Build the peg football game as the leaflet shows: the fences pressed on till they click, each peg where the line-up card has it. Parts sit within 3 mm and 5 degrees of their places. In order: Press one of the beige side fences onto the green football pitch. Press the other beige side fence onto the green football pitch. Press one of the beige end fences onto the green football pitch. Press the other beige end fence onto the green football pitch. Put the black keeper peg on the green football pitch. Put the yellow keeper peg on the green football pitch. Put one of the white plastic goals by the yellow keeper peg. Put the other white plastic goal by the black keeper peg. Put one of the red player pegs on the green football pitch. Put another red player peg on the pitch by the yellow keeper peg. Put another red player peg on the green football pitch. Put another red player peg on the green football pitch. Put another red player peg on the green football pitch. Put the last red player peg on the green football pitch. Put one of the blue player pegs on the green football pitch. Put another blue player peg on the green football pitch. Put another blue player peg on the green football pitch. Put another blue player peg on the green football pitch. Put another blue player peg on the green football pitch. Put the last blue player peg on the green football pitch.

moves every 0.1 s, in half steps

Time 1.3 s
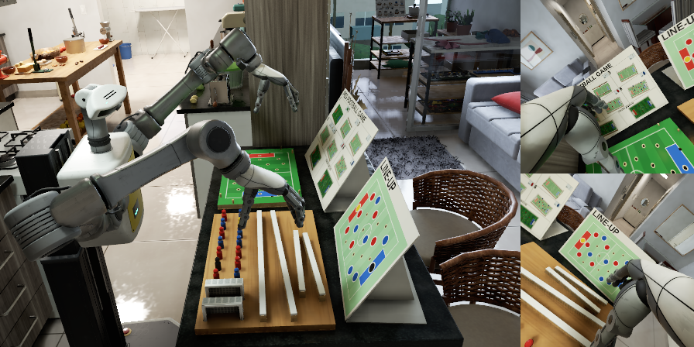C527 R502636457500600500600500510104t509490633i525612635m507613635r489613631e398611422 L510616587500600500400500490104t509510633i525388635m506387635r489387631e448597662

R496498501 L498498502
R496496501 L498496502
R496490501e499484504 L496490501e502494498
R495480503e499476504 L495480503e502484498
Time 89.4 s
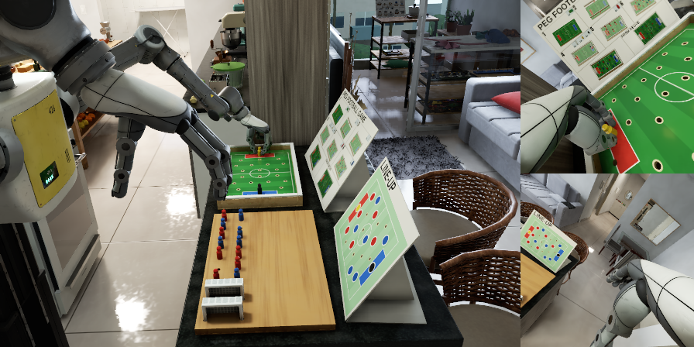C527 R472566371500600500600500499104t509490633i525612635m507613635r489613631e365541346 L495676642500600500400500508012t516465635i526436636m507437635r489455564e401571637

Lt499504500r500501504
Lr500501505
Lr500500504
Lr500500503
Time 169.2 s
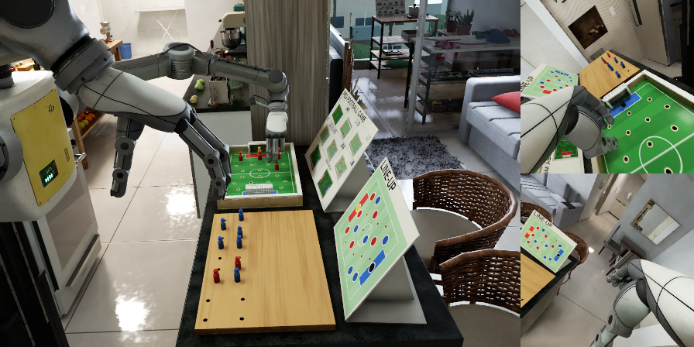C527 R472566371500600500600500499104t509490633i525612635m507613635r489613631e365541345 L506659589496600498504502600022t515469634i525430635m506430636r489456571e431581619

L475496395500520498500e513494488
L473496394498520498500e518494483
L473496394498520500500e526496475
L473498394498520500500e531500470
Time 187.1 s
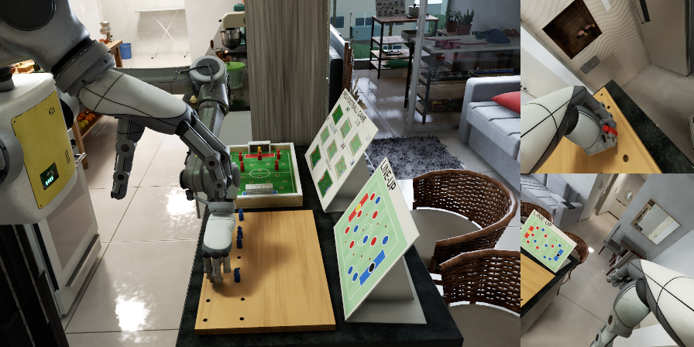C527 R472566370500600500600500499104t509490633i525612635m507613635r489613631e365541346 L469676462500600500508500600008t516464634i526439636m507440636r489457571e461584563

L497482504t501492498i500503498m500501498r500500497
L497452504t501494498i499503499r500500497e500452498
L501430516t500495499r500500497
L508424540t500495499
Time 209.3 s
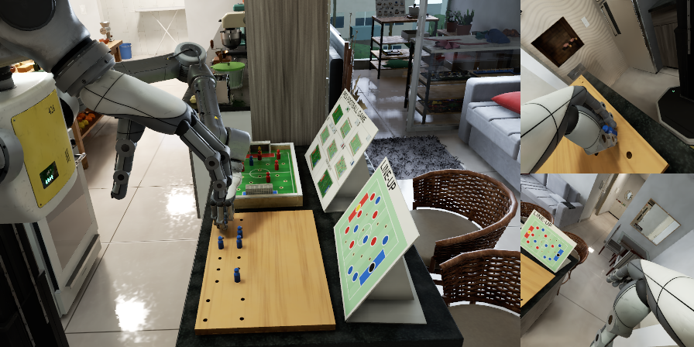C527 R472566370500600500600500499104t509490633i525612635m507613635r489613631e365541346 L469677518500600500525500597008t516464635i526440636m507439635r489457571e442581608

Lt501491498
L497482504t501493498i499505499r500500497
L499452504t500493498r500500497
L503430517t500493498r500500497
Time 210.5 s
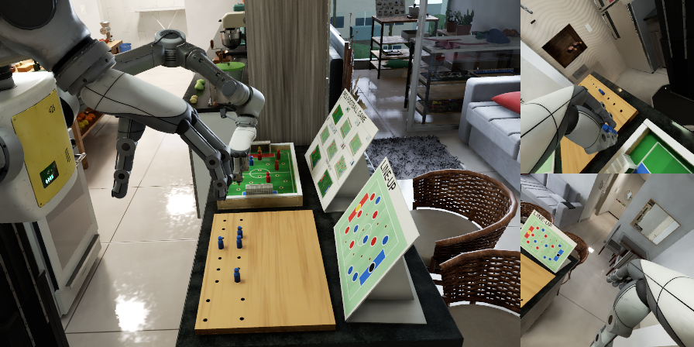C527 R472566371500600500600500499104t509490633i525612635m507613635r489613631e365541346 L481656554500600499525501597007t516462634i526439636m506440635r489455562e424572624

L533498607t500493498e488506510
L533500607t499493498e495508505
L533504605t499493498
L531512605t499493498
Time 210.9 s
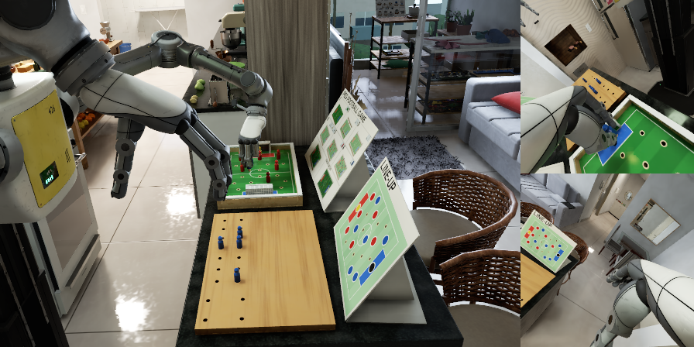C527 R472566371500600500600500499104t509490633i525612635m507613635r489613631e365541346 L488656577500600499525501597007t516462634i526439636m506440635r489455562e421574627

L532522603t499493498
L527534587t499493498e523532486
L519548565t499493498e524534483
L510552541t499493498m500502499e526534485
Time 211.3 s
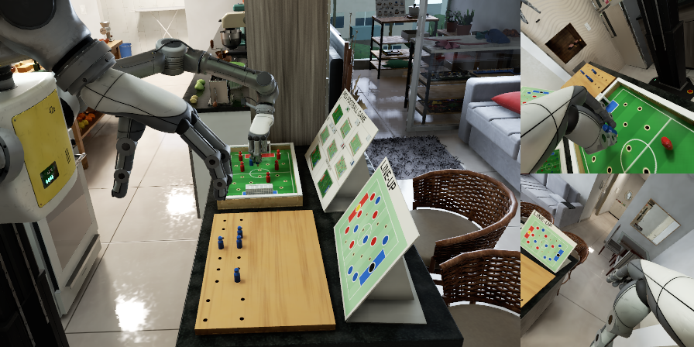C527 R472566371500600500600500499104t509490633i525612635m507613635r489613631e365541346 L494663596500600499525501597007t516462634i526439636m506440635r489455562e424581625

L502548519t499493498
L499534506t499493498
L498516502t499493498
Lt498493498
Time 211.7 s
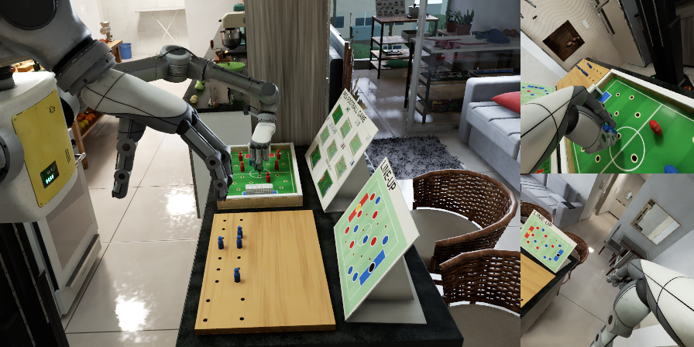C527 R472566371500600500600500499104t509490633i525612635m507613635r489613631e365541345 L495671599500600500525500597007t516462634i526439636m506440635r489455562e426585624

Lt498493498
Lt498493498
L496500499t498493498
L496504499t498493498
L496508499t498493498
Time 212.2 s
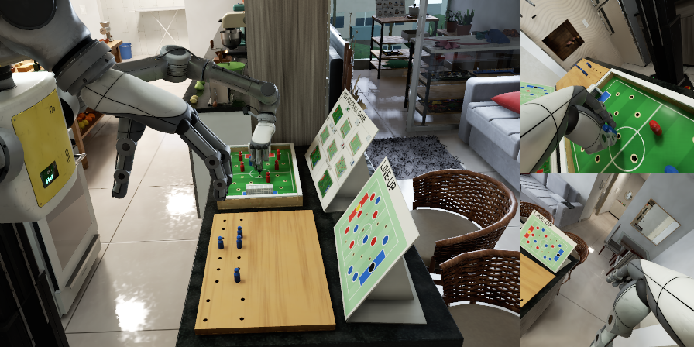C527 R472566371500600500600500499104t509490633i525612635m507613635r489613631e365541346 L495671598500600500525500597007t516462634i526439636m506440635r489455562e426585624

L496514499t498493498
L496518499t498493498
L498520500t498493498
L498514500t498493498
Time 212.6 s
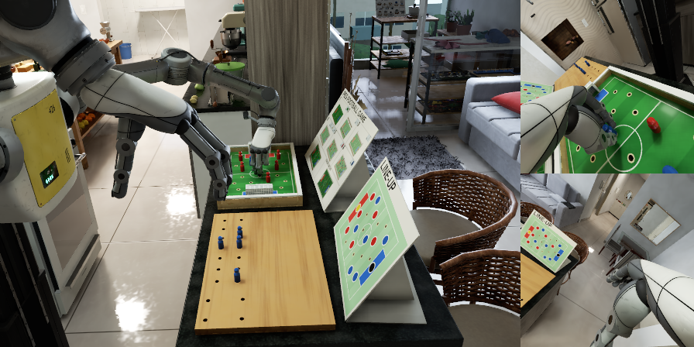C527 R472566371500600500600500499104t509490633i525612635m507613635r489613631e365541346 L495675598500600500525500597007t516462634i526439636m506440635r489455562e427588623

Lt497493498
Lt497493498
Lt497493498
L498500502t497493498
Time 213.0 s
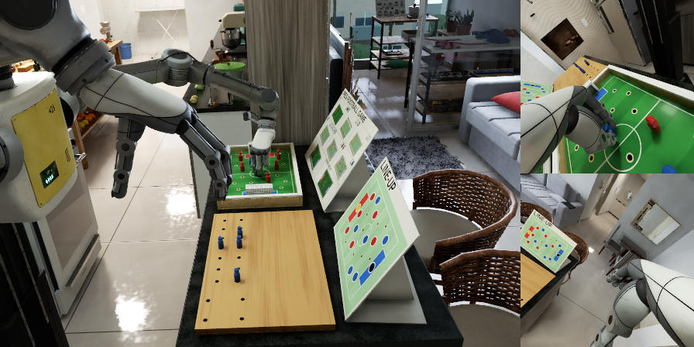C527 R472566371500600500600500499104t509490633i525612635m507613635r489613631e365541346 L495676598500600500525500597007t516463634i526440636m506440635r489455562e427588623

Lt499496499i500503499m500501500
Lt500501500i500501500m500501500
Li500499500m500499500
hold
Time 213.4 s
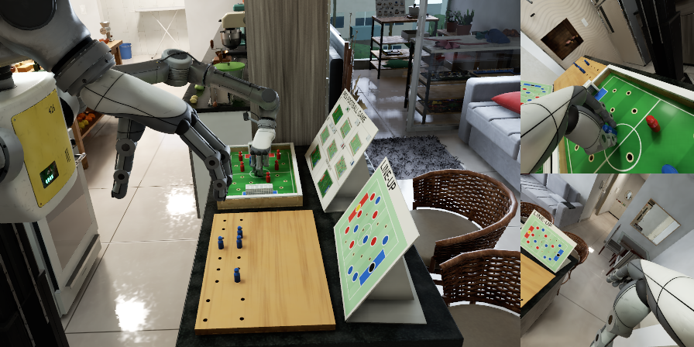C527 R472566370500600500600500499104t509490633i525612635m507613635r489613631e365541346 L495676598500600500525500597009t516464635i526439636m506440635r489455562e427588623

Lt500501500i499499500m500498500
Li500499500
Lt499504500i500494500m500494500
Lt499505500i500491500m500492500r500501504
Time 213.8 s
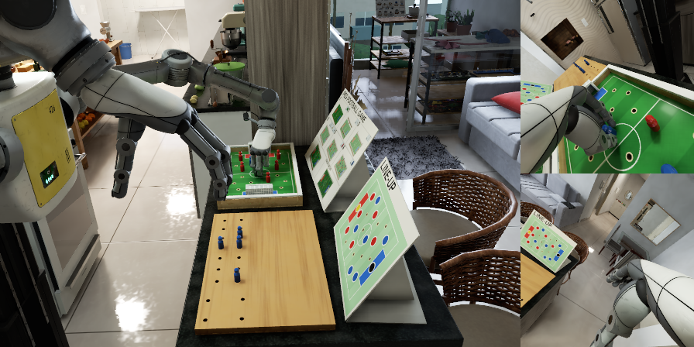C527 R472566371500600500600500499104t509490633i525612635m507613635r489613631e365541346 L495676598500600500525500597013t516466635i526436636m506436635r489455562e427588623

Lt500503500i500494500m500494500r500501506
Lr500501506
Lr500501505
hold
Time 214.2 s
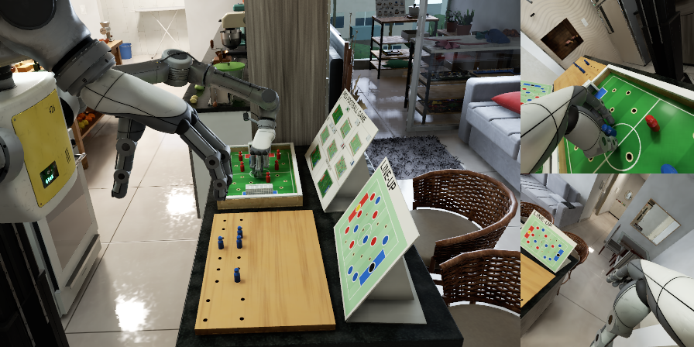C527 R472566371500600500600500499104t509490633i525612635m507613635r489613631e365541346 L495676598500600500525500597022t515469635i526430636m506430635r490456570e427588623

L498482500
L496452497
L494432480500504500500e497462504
L488428449500508500500e502458500
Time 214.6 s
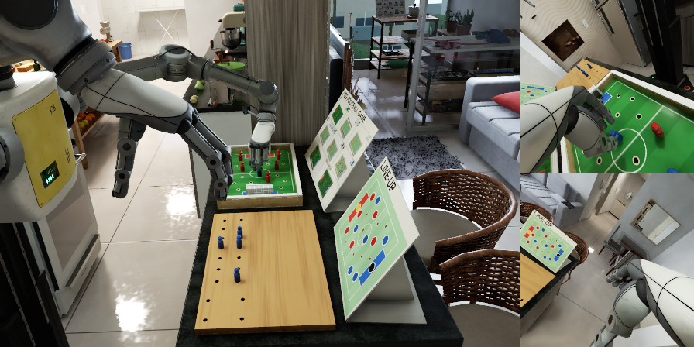C527 R472566371500600500600500499104t509490633i525612635m507613635r489613631e365541346 L494668597500600500526500597022t515469635i526430636m506430635r490457571e425583624

L484442419500512502500e508470493
L484464403500516502500e520482484
L483480394498518500500e527490479
L481492394498518500500e530498476
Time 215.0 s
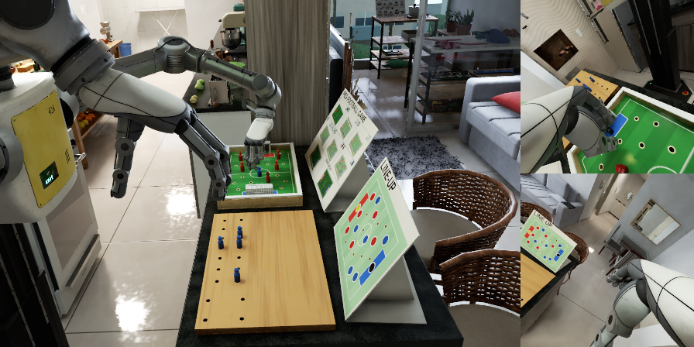C527 R472566370500600500600500499104t509490633i525612635m507613635r489613631e365541346 L491659576500600500537500593022t515469635i526430636m506430635r490457571e427577622

L481496394498518500500e535504470
L479498394498518500500e540508465
L479498394500516500500e541502460
L479498394500516500500e544504454
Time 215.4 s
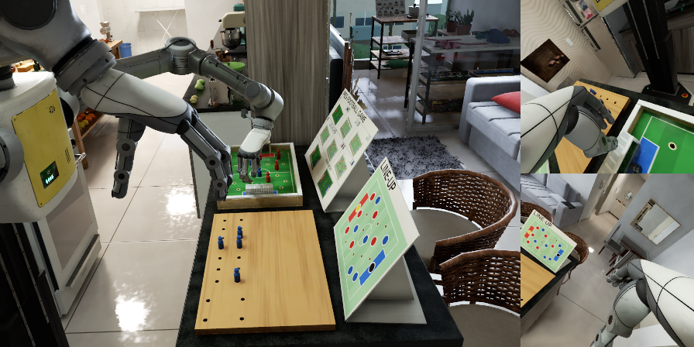C527 R472566371500600500600500499104t509490633i525612635m507613635r489613631e365541346 L488659553500600501549499587022t515469635i526430636m506430635r490457571e435577615

L482496392498518500500e545510450
L481498394498518500500e546514446
L481502394498518500500e545512440
L481504396498518500500e549512431
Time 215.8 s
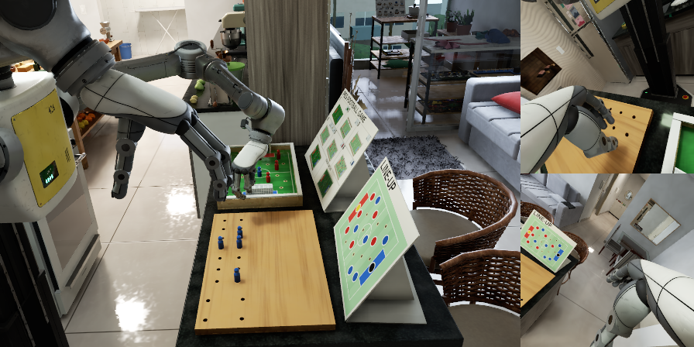C527 R472566370500600500600500499104t509490633i525612635m507613635r489613631e365541346 L484659529500600500561500580022t515469635i526430636m506430635r490457571e445579604

L481508404500516500500e543512431
L482512419498514500500
L486518438498510500500
L490524459498506500500
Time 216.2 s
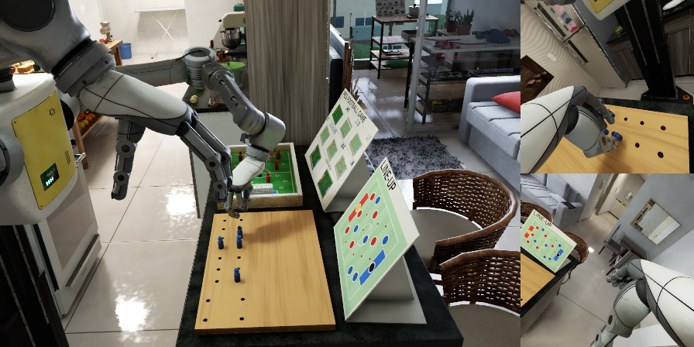C527 R472566370500600500600500499104t509490633i525612635m507613635r489613631e365541346 L481662510500600500569500573022t515469635i526430636m506430635r490457571e453582591

L494522478498504500500
hold
L496500501
hold
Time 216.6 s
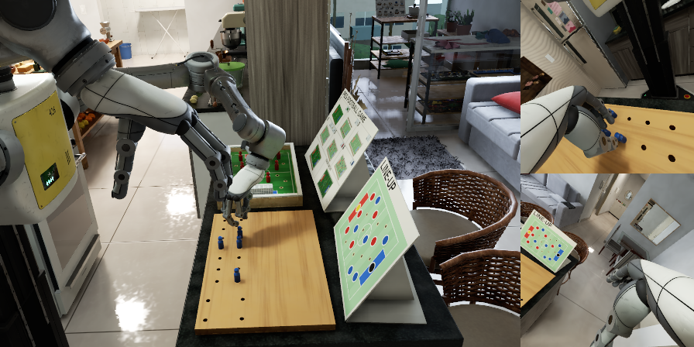C527 R472566370500600500600500499104t509490633i525612635m507613635r489613631e365541346 L481665507500600500570500571022t515469635i526430636m506430635r490457571e454584588

hold
hold
L501516504
L501536504e504518489
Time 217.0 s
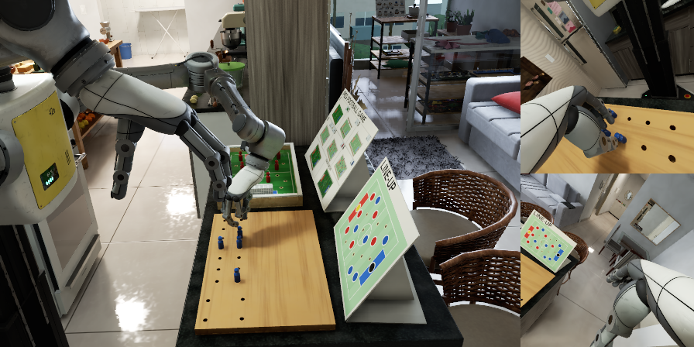C527 R472566370500600500600500499104t509490633i525612635m507613635r489613631e365541346 L481667507500600500570500571022t515469635i526430636m506430635r490457571e454585588

L500542502
L500540502500500498500
L497530504
L498516502
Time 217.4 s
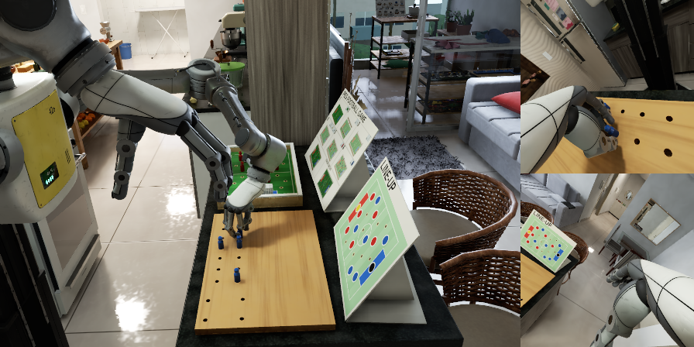C527 R472566370500600500600500499104t509490633i525612635m507613635r489613631e365541346 L481675507500600500570500571022t515469635i526430636m506430635r490457571e454590586

L496508501
hold
L497498504
hold
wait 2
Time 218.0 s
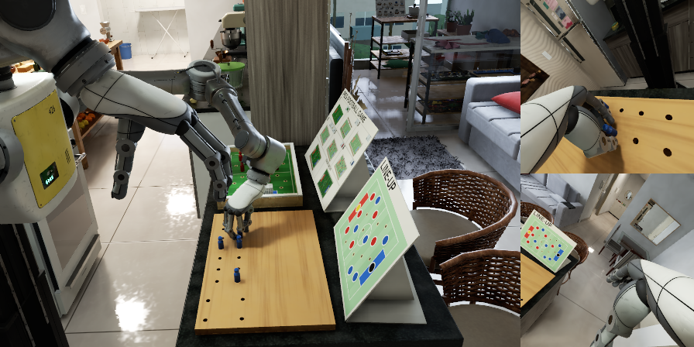C527 R472566370500600500600500499104t509490633i525612635m507613635r489613631e365541346 L481677507500600500570500571022t515469635i526430636m506430635r490457571e454591586

Lt501495500i500505500m500503500
Lt501494500i500507500m500505500
Lt501494500i500507499
Lt501495500i500507499m500505500
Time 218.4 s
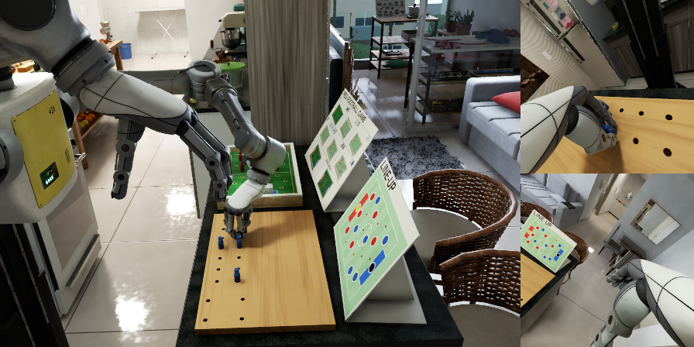C527 R472566370500600500600500499104t509490633i525612635m507613635r489613631e365541346 L481677507500600500570500571010t516463635i526437636m506435635r490457571e454591586

Lt501495500i500506500m500505500
Lt500500499i499500500m500505500
Lt501495498i499501499m500501499
Lt501490497i499503498m500502498r500500497
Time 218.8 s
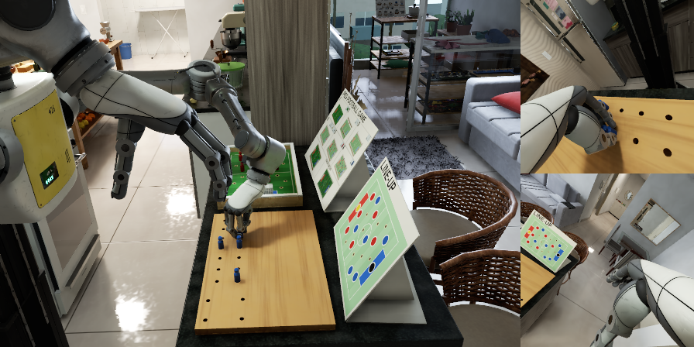C527 R472566370500600500600500499104t509490633i525612635m507613635r489613631e365541346 L481676507500600500570500571008t516462634i525439636m506437636r490457571e454591586

L498484502t501493498i500502499m500500498
L497454504t500495499i500503499m500502499r500500497
L496430518500498500500t500496499i499503499r500500497e494458517
L494422540500496500500t500496499r500499497e487448534
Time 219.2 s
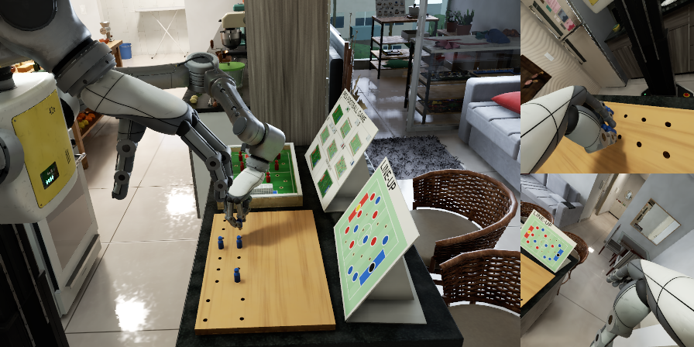C527 R472566370500600500600500499104t509490633i525612635m507613635r489613631e365541346 L481666509501600500569499572007t517461634i526439635m506436635r490457566e453585589

L490432565500492500500t500494499i499503499m500503499
L489452590500488502500t500494498i499504499r500499498
L489472604500488502500t500493498r500499498e452476572
L488486608500488502500t500493498m500504498
